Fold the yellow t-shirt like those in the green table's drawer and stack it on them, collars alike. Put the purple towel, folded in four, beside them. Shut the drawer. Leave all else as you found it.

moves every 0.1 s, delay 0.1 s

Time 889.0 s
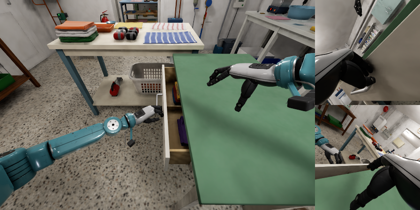C546 R552561326486597522446474580096t515488623i521602626m504606626e629535254 L503615347558572538439569461012t515467625i521440625m504439625e403582280 E500546

L516500500
L514500500
L512500500
L511500500e507499505
L511499500
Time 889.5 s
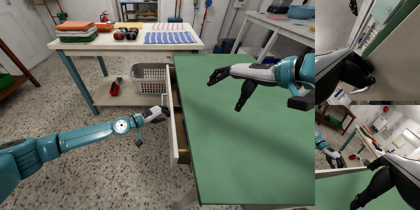C546 R552561326486597522446474580096t515488623i521602626m504606626e629535254 L510615346558572538439569461012t515467625i521439625m504439625e407580285 E500546

L509500500
L507500500
L505499500
Li500496501
hold
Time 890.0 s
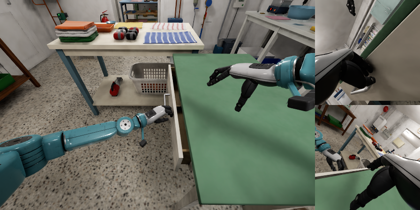C546 R552561326486597522446474580096t515488623i521602626m504606626e629535253 L513615346558572538439569461012t515467625i521439625m504439625e409579286 E500546

hold
L503500500
L505500500i501496501
L507501500
L507502500
L506503500
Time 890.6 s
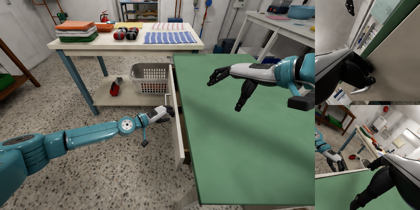C546 R552561326486597522446474580096t515488623i521602626m504606626e629535254 L515615346558572538439569461012t515467625i521439625m504439625e410579287 E500546

L506503500
L507503500
L507504500
L506504500i500497501
L506503500
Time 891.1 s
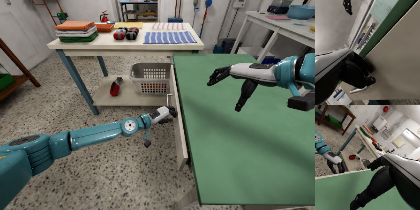C546 R552561326486597522446474580096t515488623i521602626m504606626e629535254 L517617346558572538440569461013t515467625i521439626m504439625e413580287 E500546

L506503500
L506503499
L506503500i500498501
L507503500
L507503500
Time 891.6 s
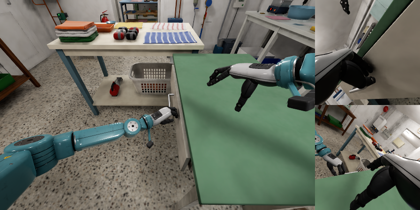C546 R552561326486597522446474580096t515488623i521602626m504606626e629535254 L520618346558572538440569461012t515467625i521439626m504439625e415581287 E500546

L506502499i501498500
L506501500
L506501500
L507501499
L507501499
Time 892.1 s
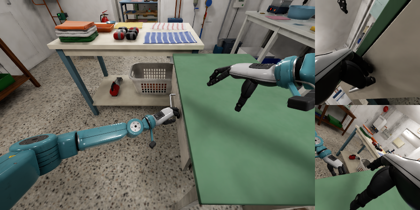C546 R552561326486597522446474580096t515488623i521602626m504606626e629535253 L522618346558572538440569461012t515467625i521440625m504439625e417581288 E500546

L507501499
L506500499
L506500499i501497501
L506500499
L507501499i501495501
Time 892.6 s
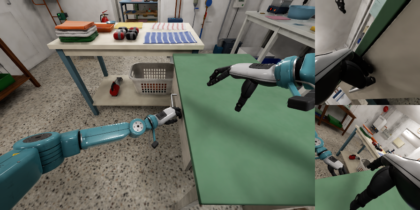C546 R552561326486597522446474580096t515488623i521602626m504606626e629535254 L524618347558572538440569461011t515467625i521442625m504439625e419581289 E500546

L509502499
L510502498i501492502
L500500500500500500500i501490503
Li501488504
Li501488503
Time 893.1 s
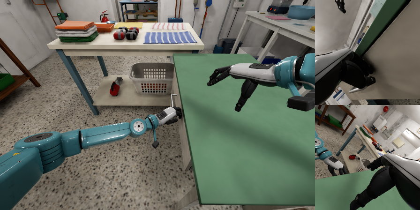C546 R552561326486597521446474580096t515488623i521602626m504606626e629535253 L524618347558572538440570461011t515467625i521443624m504439625e419581289 E500546

Li501489503
Li501488503
hold
L501499500t500503500i501485503m500497500
L495498500t500509500i501478502m500492500
L488497499t500514500i500473500m500487500
L484496499t500517500i500470497m500486500
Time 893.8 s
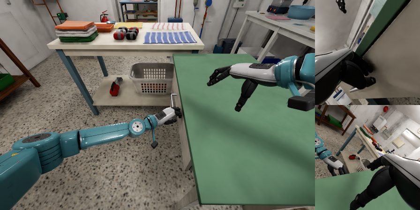C546 R552561326486597522446474580096t515488623i521602626m504606626e629535253 L522617346558572538440570461025t515472625i521430627m504434625e416580288 E500546

L483496499t500518500i500471494m500484500
L482497498499501500500t500518500i500485498m500483500
L482496497t500518500i500495501m500481500
L483495498t500518500i500497503m500481500
L483493498t500516498m500483500
